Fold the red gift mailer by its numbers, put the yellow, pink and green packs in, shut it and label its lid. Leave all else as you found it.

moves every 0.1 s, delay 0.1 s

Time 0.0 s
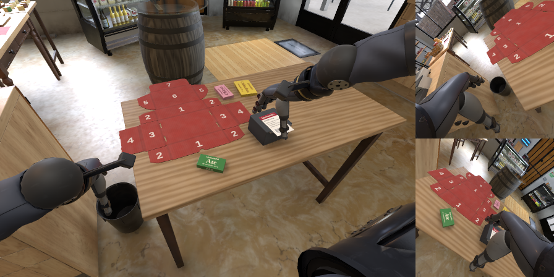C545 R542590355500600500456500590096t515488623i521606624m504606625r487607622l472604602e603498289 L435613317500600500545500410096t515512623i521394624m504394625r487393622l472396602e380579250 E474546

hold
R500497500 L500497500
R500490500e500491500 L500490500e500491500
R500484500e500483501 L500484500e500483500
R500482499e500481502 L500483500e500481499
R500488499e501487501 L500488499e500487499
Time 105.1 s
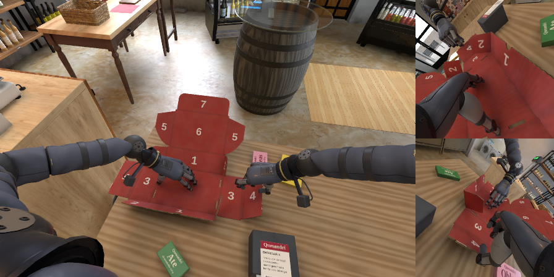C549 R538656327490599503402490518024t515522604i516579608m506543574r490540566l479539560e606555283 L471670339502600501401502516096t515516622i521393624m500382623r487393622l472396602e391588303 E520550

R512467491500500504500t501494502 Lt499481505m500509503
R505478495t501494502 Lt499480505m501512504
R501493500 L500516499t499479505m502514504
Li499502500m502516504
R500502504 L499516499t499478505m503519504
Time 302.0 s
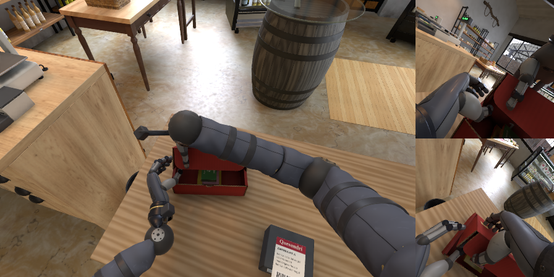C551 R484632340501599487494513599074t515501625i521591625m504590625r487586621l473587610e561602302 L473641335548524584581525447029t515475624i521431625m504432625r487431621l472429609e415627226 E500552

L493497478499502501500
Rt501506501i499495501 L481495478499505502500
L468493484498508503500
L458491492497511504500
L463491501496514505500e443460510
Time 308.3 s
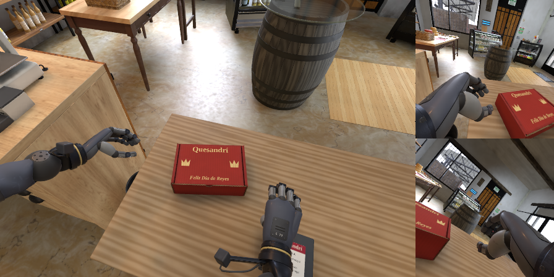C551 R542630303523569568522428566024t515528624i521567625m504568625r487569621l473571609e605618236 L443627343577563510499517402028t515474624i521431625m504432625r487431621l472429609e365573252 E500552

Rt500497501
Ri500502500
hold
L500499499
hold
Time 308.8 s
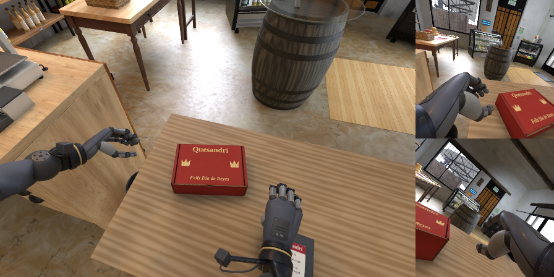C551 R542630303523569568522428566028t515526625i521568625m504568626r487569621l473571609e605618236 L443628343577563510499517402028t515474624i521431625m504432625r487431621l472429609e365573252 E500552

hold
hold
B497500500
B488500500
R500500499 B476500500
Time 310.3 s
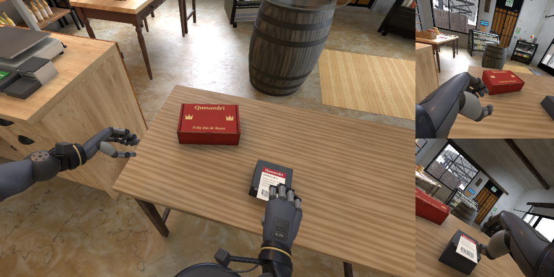C551 R542630303523569568522428565028t515526625i521568625m504568626r487569621l473571609e605618237 L443627343577563510499518402028t515474624i521431625m504432625r487431621l472429609e365573253 E500552

B479500500
hold
hold
hold
hold
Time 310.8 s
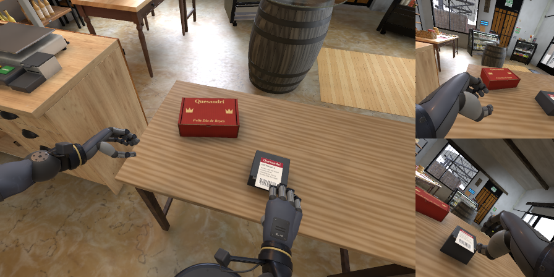C552 R542630303523569568522428566028t515526625i521568625m504568626r487569621l473571609e605618235 L443628342577563510499517401028t515474624i521431625m504432625r487431621l472429609e365572251 E500552

hold
hold
L500500500
hold
hold
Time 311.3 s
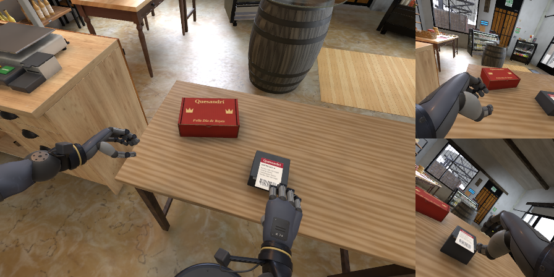C551 R542630303523569568522428566028t515526625i521568625m504568626r487569621l473571609e605618236 L442628342577563510499517401028t515474624i521431625m504432625r487431621l472429609e365573252 E500552

hold
R501518507505501498500
R503537515510501497500
R504544519511501497500
R504540518509501497500e490507509
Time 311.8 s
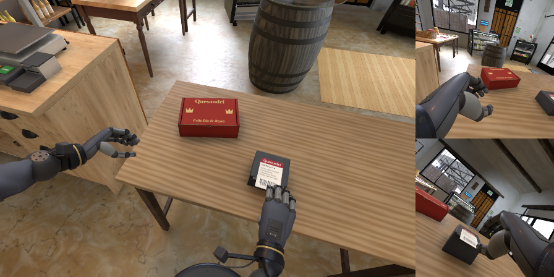C551 R543642308527560575520420556028t515526625i521568625m504568626r487569621l473571609e602619237 L442628342577563510499517401028t515474624i521431625m504432625r487431621l472429609e365573252 E500552

R504527516505500498500
R505513515502500499500
R505505514
R505501514
R505500514
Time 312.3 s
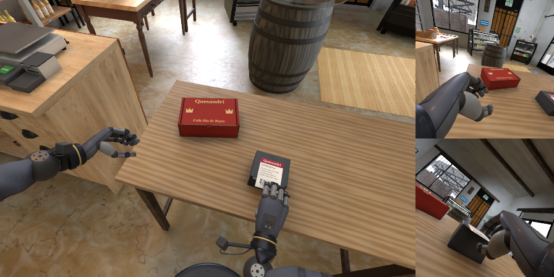C551 R546650317528556578519417552028t515526625i521568625m504568626r487569621l473571609e601620241 L442627342577563510499517402028t515474624i521431625m504432625r487431621l472429609e365573252 E500552

R504500512
R503500507
hold
hold
hold
hold
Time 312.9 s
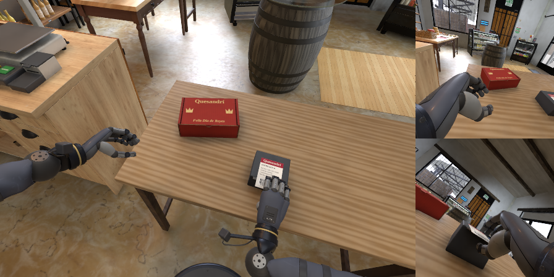C551 R547650320528556578519417552028t515526625i521568625m504568626r487569621l473571609e601620243 L442627342577563510499517401028t515474624i521431625m504432625r487431621l472429609e365573252 E500552

hold
L500500501
hold
L500500500
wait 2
Rt500506500i500496500m500494500r500495500l500495500
hold
Rt500506500i500495500m500494500r500495500l500495500
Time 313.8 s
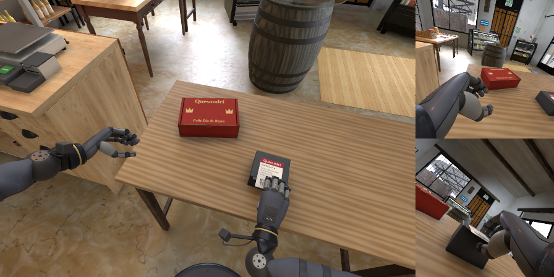C551 R547650320528556578519417552020t515529625i521566625m504564626r487565621l473568609e601620243 L442627343577563510499517401028t515474624i521431625m504432625r487431621l472429609e365573252 E500552

Rt500505500i500495500m500494500r500495500l500495500
Rt500505500i500495500m500494500r500495500l500495500
Rt500505500i500495500m500494500r500495500l500495500
Rt500505500i500495500m500494500r500495500l500495500
Rt500505500i500495500m500494500r500495500l500495500
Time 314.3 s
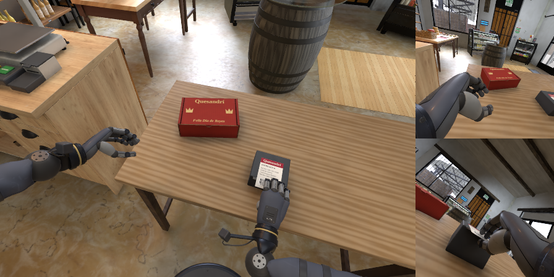C551 R547650320528556578519417552006t515536625i521558625m504557626r487558621l473560609e601620243 L442627343577563510499517401028t515474624i521431625m504432625r487431621l472429609e365573252 E500552

Rt500506500i500495500m500499499r500495500l500495500
Rt500502499i500495500r500495500l500495500
Rt500505499i500499500m500495498r500494500l500493500
Rt501509497i500496498m500493498r500499500
Rt501512497m500494499r500499499
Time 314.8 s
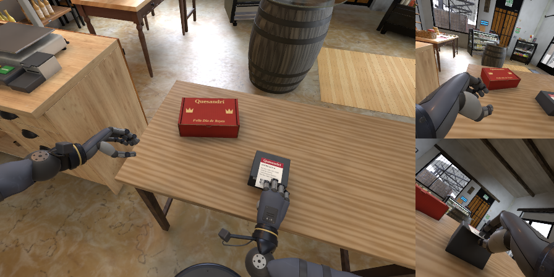C551 R547650320528555578519417552003t515537625i521555626m504555626r487552622l473551610e601620243 L442627343577563510499517402028t515474624i521431625m504432625r487431621l472429609e365573252 E500552

Rr501498499
Rt501508497i499496498
Rt501506498r501497499
hold
hold
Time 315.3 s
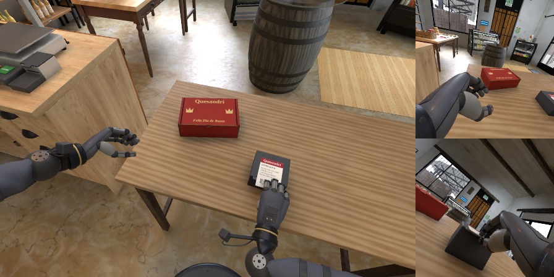C551 R547649320529555578519416552000t515540624i520555625m504555627r488553622l473550609e601620243 L443628343577563510499517402028t515474624i521431625m504432625r487431621l472429609e365573252 E500552

hold
hold
R501497501498500501500
R501490502497500502500
R501485503497500502500
R501481504496500501500
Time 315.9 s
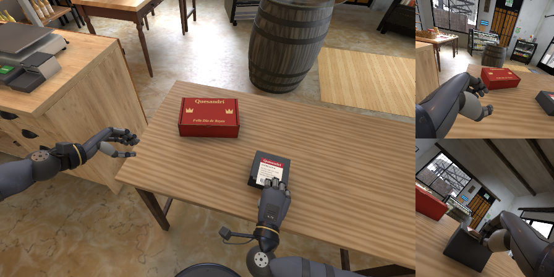C551 R547646321528558576520419555000t515541624i520554624m504553626r488551621l473550609e603619243 L442628343577563510499517401028t515474624i521431625m504432625r487431621l472429609e365573252 E500552

R502478505496500501500t500506498i500498500e508493506
R503477507496500502500m500498499e508493508
R504475509496500502500i500497499e508494508
R504472510496500502500e507494508
R504471511496500501500e506494510
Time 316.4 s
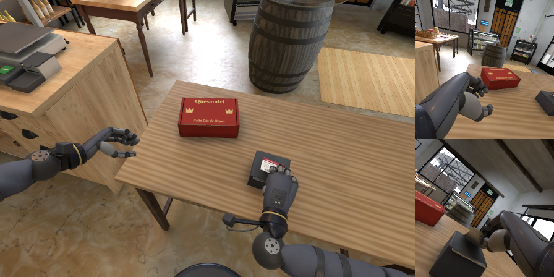C551 R549633325526565572522424561000t515541624i521554625m504552626r488550621l473550609e607615246 L442627343577563510499517401028t515474624i521431625m504432625r487431621l472429609e365573252 E500552

R504470512496500501500e505494512
R505469513496500502500
R505471512496500502500
R503483507
R501494502
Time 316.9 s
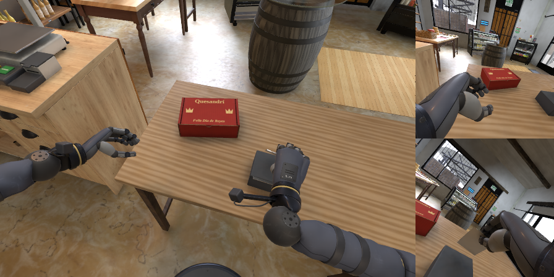C551 R551619330524571567524429566000t515541624i521554625m504552626r488550621l473550609e609613252 L442627343577563510499517401028t515474624i521431625m504432625r487431621l472429609e365573252 E500552

R500499500
hold
R499500501500499500500 L501500501501501500500t500505500i500496500m500495500r500496500l500496500
R494500505500493500500 L503501503503506503500t500513500i500488500m500487500r500488500l501489500
R489500508500486500500 L505502506506511506500t500521500i500480500m500482501r501482501l500483500
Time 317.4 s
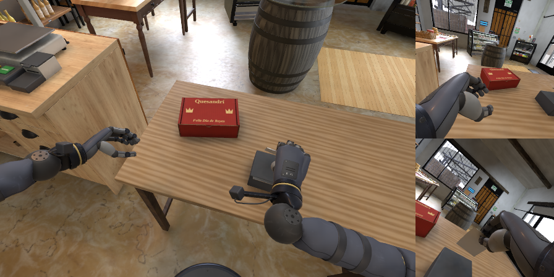C551 R550619332521570568521429567000t515541624i521554625m504552626r488550621l473550609e610612253 L443628343576564509495519402038t515479624i521427626m504427625r487427622l473424610e366574253 E500552

R487500509500482500500 L507501508507514507500t500525500i500475500m500479501r500476500l500480497
R486500509500482500500 L508501508508515507500t501521500i500479500m500476500r500476500l500482494
R486500509500482500500e517479506 L508501507508515507500t500516499m500482499r500483499l500486494
R486500510500482500500 L507501507508514507500i500493499
R486500510500482500500 L507501507507514506500
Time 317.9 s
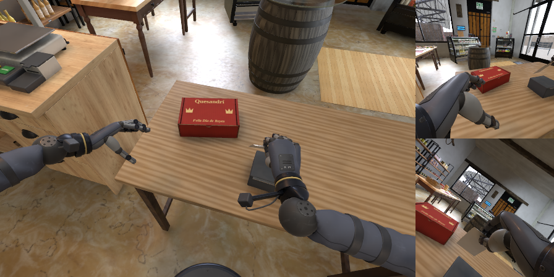C551 R541619337498570571497429570000t515541624i521554625m504552626r488550621l473550609e619602255 L447629347568573499466530411096t515509624i521398625m504397625r487396622l473400604e369579260 E500552

R486499509500482500500 L507501507507514506500r500499500
R487499510500482500500 L507501507508514507500
R487499510500482501500 L507501507508514507500
R486499510500482501500 L507501507508515507500
R486499510500482500500t499505498 L508502507508515507500
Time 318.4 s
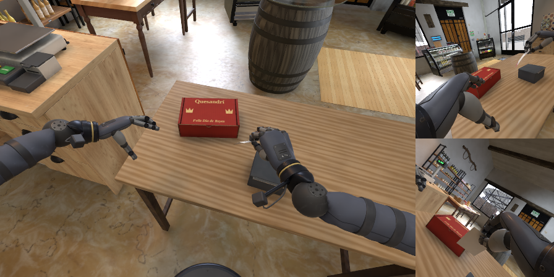C551 R533618342475570566475429566000t515541624i521554625m504552626r488550621l473550609e623594258 L450630350557582493439536429096t515510624i521396625m504396625r488395622l473398604e374583269 E500552

R486500511500482500500 L508502507507514507500
R486500511500482500500 L507501507507514507500
R486499510500482500500 L507501507508514507500
R486499510499482500500 L508501507508514506500
R486499511500482500500 L508501506507514506500
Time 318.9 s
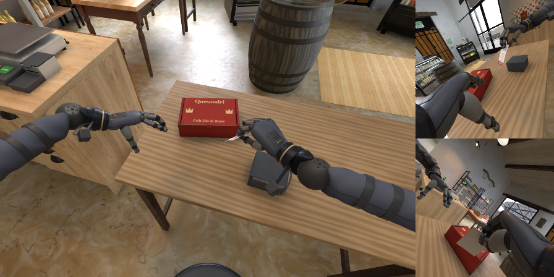C551 R524618348454571554454429554000t515541624i521554625m504552626r488550621l473550609e623590265 L454631354544589491419535454096t515510624i521396625m504396625r488395622l473398604e381585279 E500552

R485499511500482500500 L508501506507514507500
R485499511500482500500 L507501507508514507500
R485499511500482500500 L507502506508515507500
R485500511500482500500 L508502506508515507500
R485500511500483500500e483503523 L508501506508514507500
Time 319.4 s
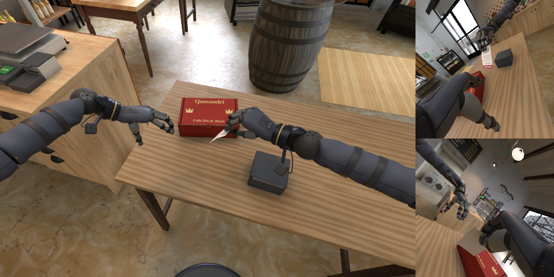C551 R515618353439571536439429535000t515541624i521554625m504552626r488550621l473550609e618588277 L457632358530595495406528483096t515510624i521396625m504396625r488395622l473398604e388584288 E500552

R485499511500483500500 L507501506507514507500
R485499511499482500500 L507501505507513506500
R485499511499482500500 L505501504504508504500
R485500511500482500500
R484499511500482500500
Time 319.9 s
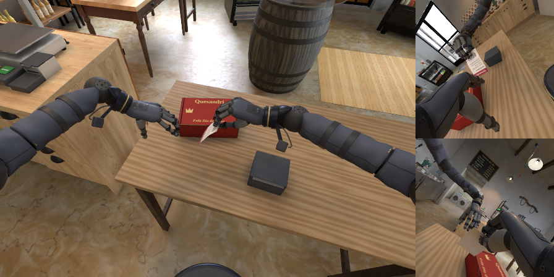C551 R507618358431571513430429513000t515541624i521554625m504552626r488550621l473550609e605589291 L460633360520598499402520503096t515510624i521396625m504396625r488395622l473398604e393583294 E500552

R485499510500484500500
R490499506500490500500
hold
hold
hold
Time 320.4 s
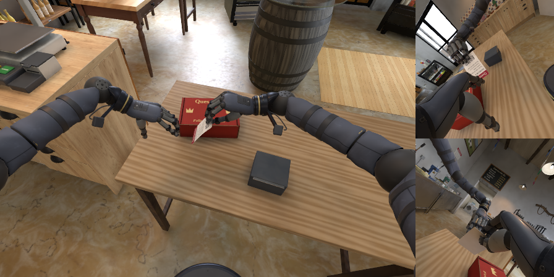C551 R502618361429571502429429502000t515541624i521554625m504552626r488550621l473550609e597589299 L460633360521598499402521503096t515510624i521396625m504396625r488395622l473398604e393583294 E500552

hold
hold
B504500500
B514500500
B528500500
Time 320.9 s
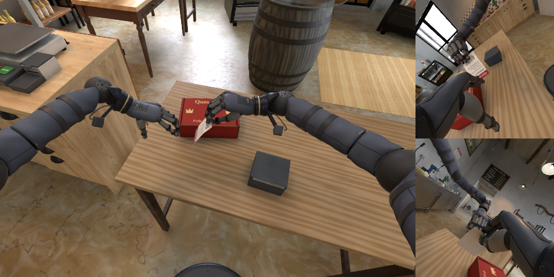C551 R503617361429571502429429502000t515541624i521554625m504552626r488550621l473550609e597589300 L460633361521598499402521503096t515510624i521396625m504396625r488395622l473398604e393583296 E500552

L500502503500500500500 B541500500
B551500500
B557500500
B557500500
B553500500
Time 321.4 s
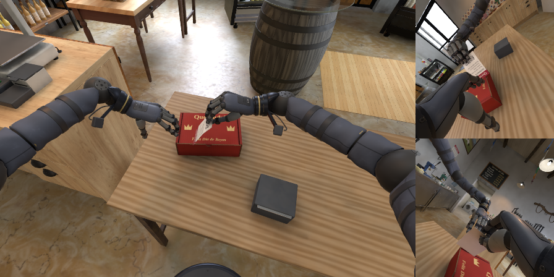C552 R503618361429571502429429502000t515541624i521554625m504552626r488550621l473550609e597588298 L460633360521598499402521503096t515510624i521396625m504396625r488395622l473398604e393583293 E500552

B545500500
Rt498505498i500496498m501499499 B534500500
L500499498 B520500500
hold
hold
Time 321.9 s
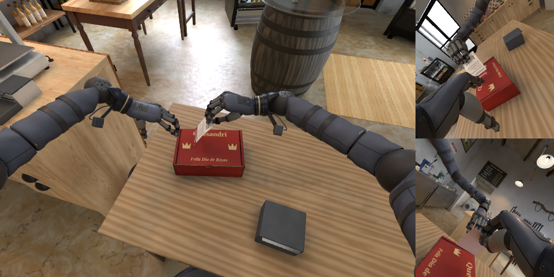C552 R503618360429571502429429503000t514541624i521553624m504553626r488550621l473550609e597588297 L460634359521598499402521503096t515510624i521396625m504396625r488395622l473398604e393583293 E500552

hold
hold
hold
hold
hold
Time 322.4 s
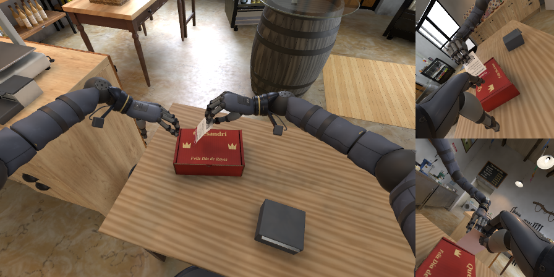C552 R503618361429571502429429502000t514541624i521553624m504553626r488550621l473550609e597588298 L460633360521598499402521503096t515510624i521396625m504396625r488395622l473398604e393583294 E500552

hold
hold
hold
R498510500 L520507498500500502500
R497519499t500505499i500497500 L537512496500501503500
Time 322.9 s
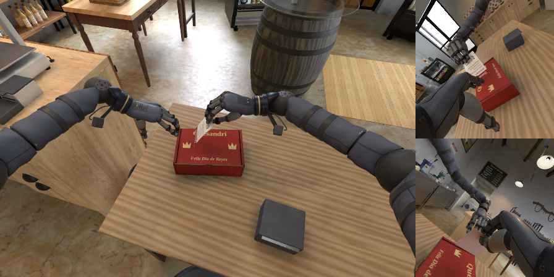C551 R502619361429571502429429502000t514541624i521553624m504553626r488550621l473550609e597589298 L463634360520598499402520503096t515510624i521396625m504396625r488395622l473398604e394584295 E500552

R499523498 L529508496
R503522498500500502500 L510502499500500501500
R508521498500501503500
R513520498500501504500
R515519500501500504500
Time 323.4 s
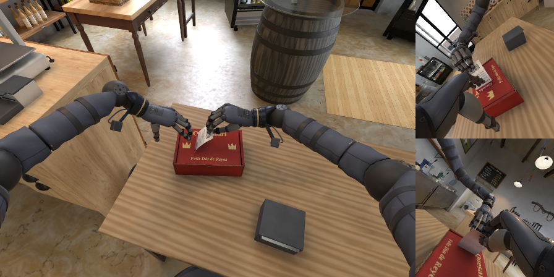C551 R505631360426568503432426503000t515541624i521553625m504554626r488550621l473550609e594596296 L470637359517598499402518503096t515510624i521396625m504396625r488395622l473398603e398585297 E500552

R514519500501500503500
R512519500500500502500t500506498i500496498m500497499l500499500
R510519499
R507518499500500499500 L500500499
R505516500500500497500
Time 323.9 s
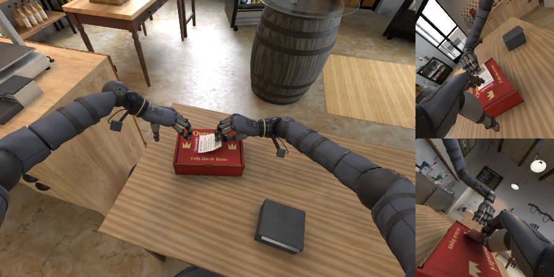C551 R511641360424565503435424502000t515541624i521553625m504553626r488550621l473549609e591600294 L470637359518598499402518503096t515510624i521396625m504396625r488395622l473398603e397585297 E500552

R503510500
hold
hold
hold
hold
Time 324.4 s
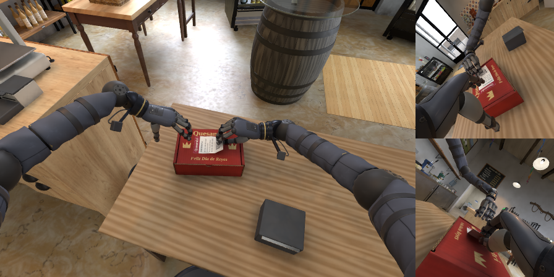C551 R512644360426567503433426502000t515541624i521553625m504553626r488550621l473549609e590600294 L470637359518598499402518503096t515510624i521396625m504396625r488395622l473398603e397585297 E500552

L515511500500500502500
L528522499500500503500
R501500500 L525523499500500503500
L514518500
Rt501506498 L505515499
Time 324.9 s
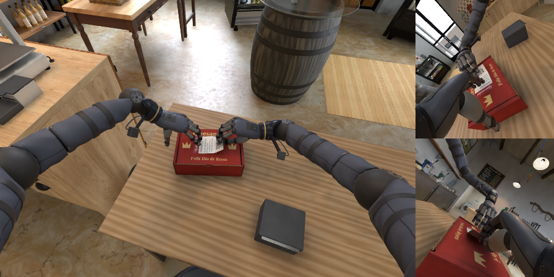C551 R512644360426567503433426502000t515541624i521553625m504553626r488550621l473549609e590600294 L479645358514599499401514503096t515510624i521396625m504396625r488395622l473398603e404588300 E500552

L502513499
L501511500
L502510500
L501510499500500501500m499499501
hold
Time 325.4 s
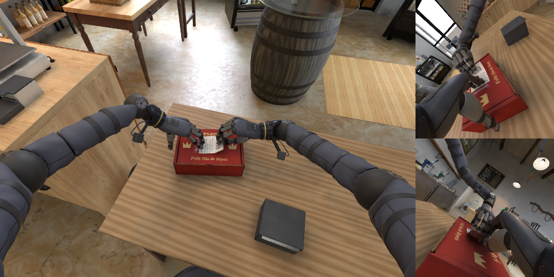C551 R512644360426567503433426502000t515541624i521553625m504553626r488550621l473549609e590600295 L480649359516599500401516503096t515510624i521396625m505396624r488395622l473398603e406590300 E500552

hold
Lm499500502
hold
Lm498500502
R501501502
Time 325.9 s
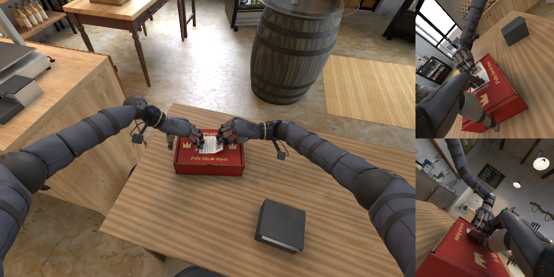C551 R512644360426567503433426502000t515541624i521553625m504553626r488550621l473549609e590600295 L480649359517599501401517503096t515510624i521396625m505396625r488395622l473398603e406591300 E500552

hold
hold
R496497502500500498500t501505498i500498499m500498499
R492494502500500497500t500502500i500499500m500499500 Lm499500502
R494496501t500499500i500501500m500501500r500501500l500501500
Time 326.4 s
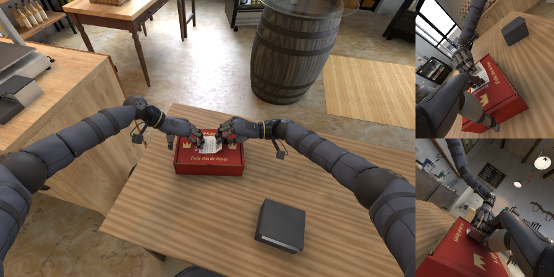C551 R510642360428569503431427502000t515541624i521554625m504553626r488550621l473549609e591599296 L480649359517599501401517503096t515510624i521396625m504396625r488395622l473398603e405591300 E500552

R498499501500500499500t500498500i500502500m500502500r500503500l500503500
Rt500496500i500503500m500504500r500504500l500504500 L501509500
Rt500495500i500504500m500505500r500505500l500505500
Rt500487500i500511500m500512499r500512500l500513500
Rt500486499i500509500m500510499r500512501 Lm499501501
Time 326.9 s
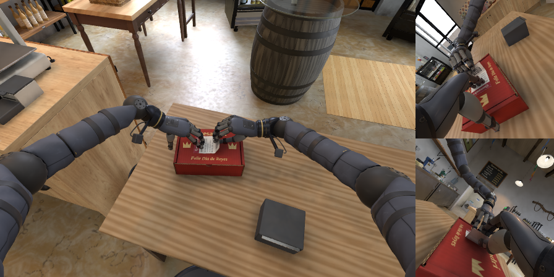C551 R510642360428570503430428502010t515534624i521559625m504560626r488557621l473556609e591599296 L480649359517599501402517503096t515510624i521396625m504395626r488395622l473398603e406591300 E500552

R501502502499500500500t501487499
R500502503m500502500l500507500
Lm499502501
hold
Rt499501501l499501500
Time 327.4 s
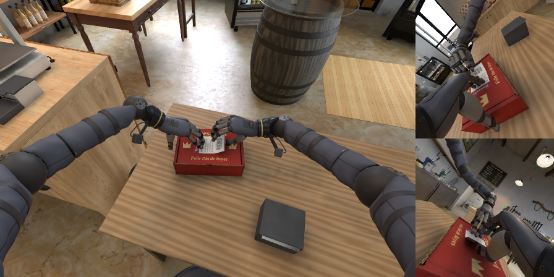C551 R509642361428570502430428502030t516522623i521566625m504567625r488566622l473569609e590599296 L480649359517599501402517503096t515510624i521396625m504394625r488395622l473398603e406591300 E500552

Rt499502501
Rt499503501
R503501501500500498500t499503500 Lm499502501
R507502501500500495500t499503500
R512501501500500492500t499503500 Lm499503501
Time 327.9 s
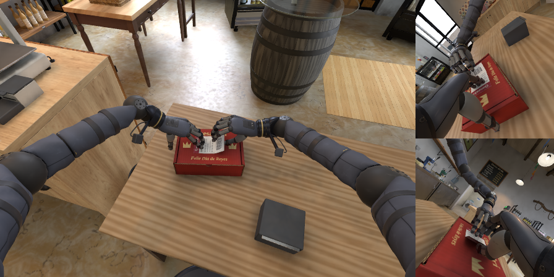C551 R511643360431572503428431502026t515525624i521566625m504567625r488566622l472569609e592598296 L480649359517599500402517503096t515510624i521396625m503393625r488395622l473398603e406591299 E500552

R516499501499500490500t499503500 Lm500505502
R517496501499500489500 Lm500509502
R518492501500500486500 Lm501512503
R516487500500500484500 Lm501514503
R512485500499500484500t501499500 Li500502501m501516503
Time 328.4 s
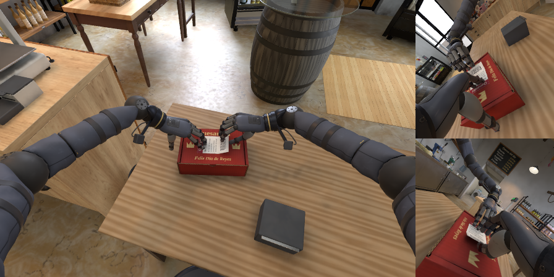C551 R519640360449586502414449503023t514528624i521566625m504567625r488566622l472569609e600588297 L480650359516599500401516503096t515510624i521395624m503388624r488395622l473398604e406591300 E500552

R508488500499500487500 Lm501517503
R503494501 Li500502501m501518502
Lm501519502
Lm501519502
Lm501519502
Lm501518502
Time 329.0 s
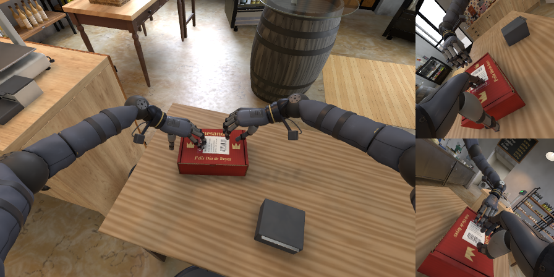C551 R522637360459591501409459503024t515527625i521566625m504567625r488566622l472569609e603582298 L481649359517599500401517504096t515510624i521397625m504394625r488395622l473398603e406591300 E500552

hold
R498500500 Lm501517502
Li500499500
Li500498499
R499500501
hold
